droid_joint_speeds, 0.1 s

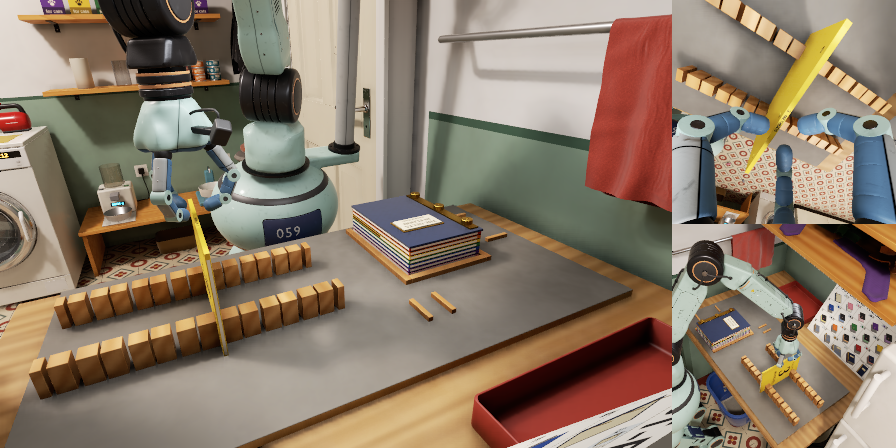R joints 33 12 111 6 50 53, 353 -228 173, 0 0 -100, 0 -100 0, 31, tips 0 -24 132, 20 12 133, -20 12 133. Torso joints 257. Base. Camera 884 -243 363, -84 36 -40, 41 91 -4

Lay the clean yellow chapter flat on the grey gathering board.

[-0.03, 0.11, 0.08, 0.02, -0.20, 0.00, 0.77, 0.000, 0.000, 0.000, 0.000, 0.000, 0.000, 0.000, 0.000, 0.000, 0.000, 0.000, 0.000, 0.00]
